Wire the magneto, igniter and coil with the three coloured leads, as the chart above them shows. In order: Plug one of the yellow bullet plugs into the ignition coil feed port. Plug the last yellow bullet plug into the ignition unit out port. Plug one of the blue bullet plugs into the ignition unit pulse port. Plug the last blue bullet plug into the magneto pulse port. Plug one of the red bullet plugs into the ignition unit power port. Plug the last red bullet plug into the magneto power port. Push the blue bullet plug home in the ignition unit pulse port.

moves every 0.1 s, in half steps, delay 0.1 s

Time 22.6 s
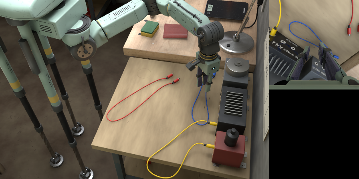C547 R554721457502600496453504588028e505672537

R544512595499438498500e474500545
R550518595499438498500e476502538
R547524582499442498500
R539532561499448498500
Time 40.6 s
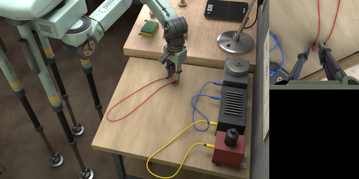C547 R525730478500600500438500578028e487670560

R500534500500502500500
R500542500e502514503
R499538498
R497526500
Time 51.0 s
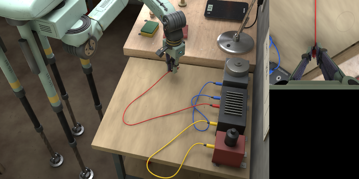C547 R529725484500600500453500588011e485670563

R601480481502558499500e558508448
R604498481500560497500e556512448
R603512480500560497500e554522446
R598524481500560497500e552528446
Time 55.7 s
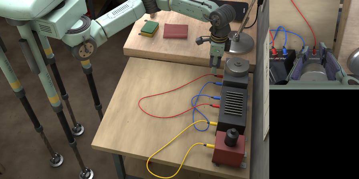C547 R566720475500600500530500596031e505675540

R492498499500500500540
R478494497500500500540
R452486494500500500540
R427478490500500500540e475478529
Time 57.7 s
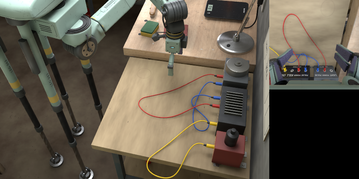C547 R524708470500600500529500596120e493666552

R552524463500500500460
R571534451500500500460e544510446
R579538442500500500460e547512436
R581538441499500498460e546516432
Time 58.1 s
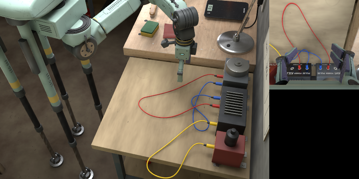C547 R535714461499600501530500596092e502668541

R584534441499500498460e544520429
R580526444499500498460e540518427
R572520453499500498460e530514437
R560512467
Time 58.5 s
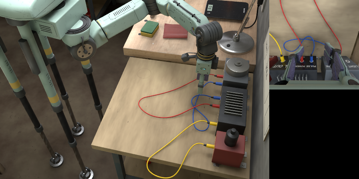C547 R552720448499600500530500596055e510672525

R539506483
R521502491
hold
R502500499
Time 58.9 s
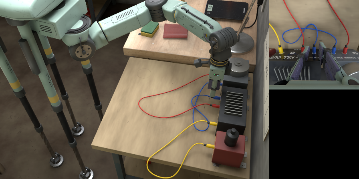C547 R560722445499600500530500596029e512673520

hold
hold
hold
R503516500
R504532499
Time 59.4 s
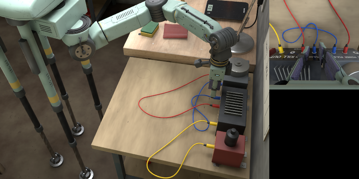C547 R560722445500600500530500596029e512674520

R504538499
R504532499
R502522499
R500512500
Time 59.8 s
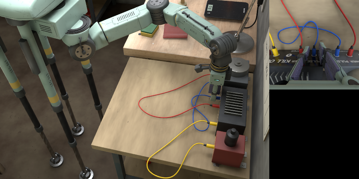C547 R561729445500600500530500596029e513678521

R500506500
hold
hold
R500500500500500500471
hold
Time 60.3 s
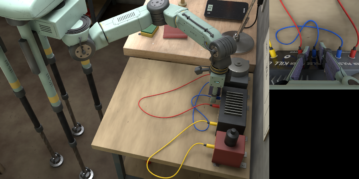C547 R561730445500600500530500596029e513678521

hold
hold
hold
hold
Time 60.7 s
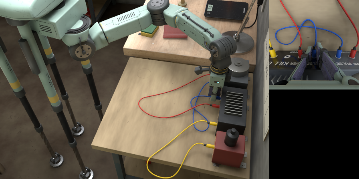C547 R561731445500600500530500596012e513678521

hold
hold
hold
hold
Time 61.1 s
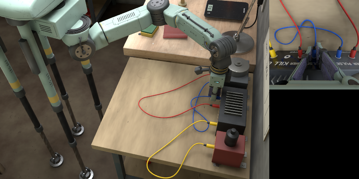C547 R561731445500600500530500596011e513678521

R504500499
R509500498e499492496
R512500496500500497500
R516500495499500496500
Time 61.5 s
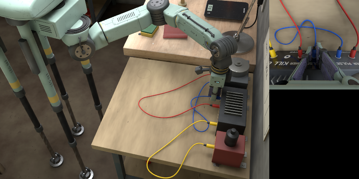C547 R561730445499600501530500596011e513677520

R516500495
hold
hold
R509500498
R500500500
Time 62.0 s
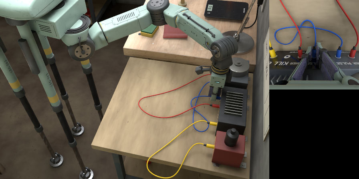C547 R561730445498600501530500596011e513677520

R497500500
R496500501
R496498501500500500500
hold
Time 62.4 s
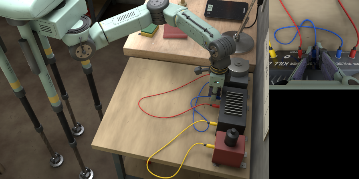C547 R561731445501600500530500596011e513677521

hold
R496498501501500502520
hold
R498500501500500500500
hold
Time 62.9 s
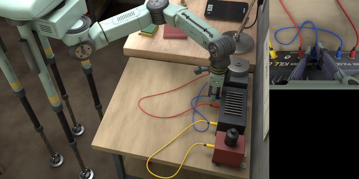C547 R560730445500600500530500596022e513677521

hold
hold
R497490500
R496474501
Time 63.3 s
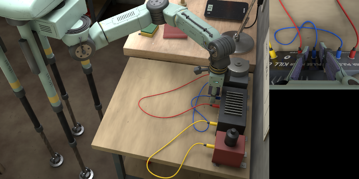C547 R560730445500600500530500596031e513677521

R490458503
R481450505
R481462505
R491482504
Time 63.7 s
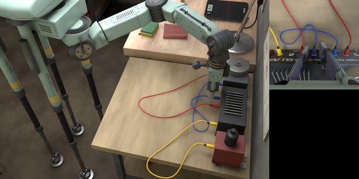C547 R557722445501600500530500596031e511673523

Re497492502
R500500500
hold
R491498502500500500540
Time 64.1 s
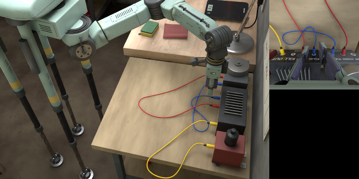C547 R557720446500600500530500596031e511672523

R478494504500500500540
R457486510500500500540
R434478515500500500540e479482539
R419472519500500500540e474478545
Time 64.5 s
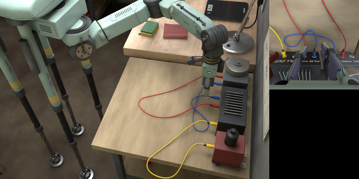C547 R550718448501600500529500596051e508670529

R415472520501500502540e473478543
R416472519500500503540e473480541
R415472520500500503540e472480539
R423474518501500502538
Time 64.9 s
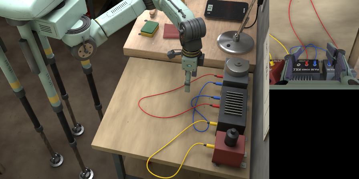C547 R532712452501600500529500596086e502665538

R436478516
R454486509
R475492507
R490496503
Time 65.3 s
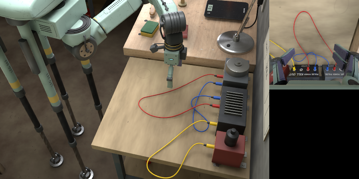C547 R519708455501600500529499596120e499663542

hold
hold
hold
hold
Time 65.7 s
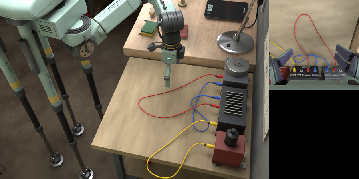C547 R519708456500600500529499596120e499663542

hold
hold
hold
hold
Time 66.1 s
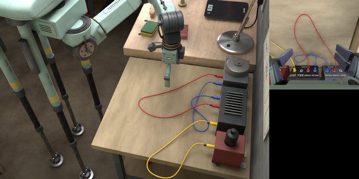C547 R519708456500600501529499596120e499663542

hold
hold
hold
hold
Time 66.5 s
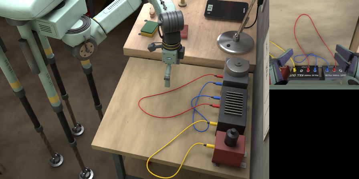C547 R519708456500600501529499596120e499663542

done
